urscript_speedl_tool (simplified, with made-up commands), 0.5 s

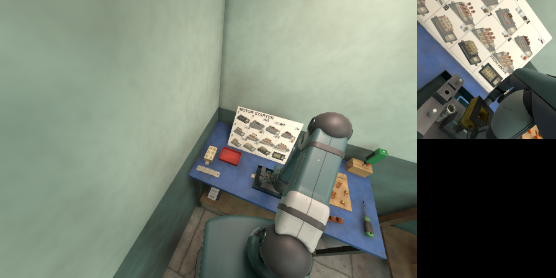R 394 873 411, 14 99 10, 42 -15 90, 26, tips 15 18 124, 15 74 125, 7 45 63. Base. Camera 956, 0 78 63, 100 0 0

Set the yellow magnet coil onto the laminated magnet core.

speedl(in_tool([-0.006, -0.005, 0.007, 0.00, -0.02, 0.02]), a=5)
rq_move(225)
set_thumb([0.000, 0.000, 0.000])
set_index([0.000, 0.000, 0.000])
set_middle([0.000, 0.000, 0.000])
set_base([0.000, 0.000, 0.000])
